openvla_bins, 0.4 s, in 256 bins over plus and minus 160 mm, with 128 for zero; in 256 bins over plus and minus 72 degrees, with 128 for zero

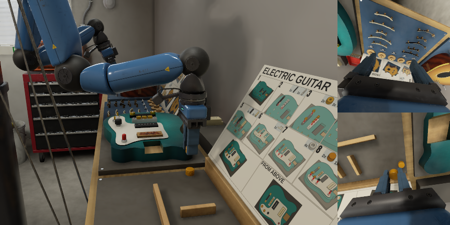R 57 92 732, -2 96 28, -19 -28 94, 24. L -251 -187 1315, 34 86 38, -33 -27 91, 94. Base. Camera 1260, 1 -96 -28

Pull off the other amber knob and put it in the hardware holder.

134 182 134 128 128 128 41 128 128 128 128 128 128 255 128 128 128
